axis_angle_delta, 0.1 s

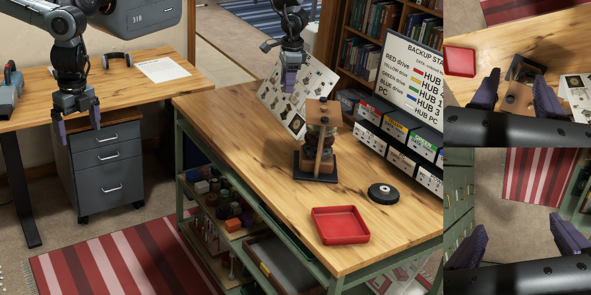R 300 -463 394, 0 0 -100, 0 100 0, 94. L 510 173 383, -1 -1 -100, -73 68 0, 50. Base. Camera 1325 -1101 1099, -54 64 -54, 75 66 3

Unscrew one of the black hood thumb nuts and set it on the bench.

right position: 0.0 0.0 0.0
left position: 4.0 4.7 -2.2; rotation: 0.04 -0.05 1.00 8.2
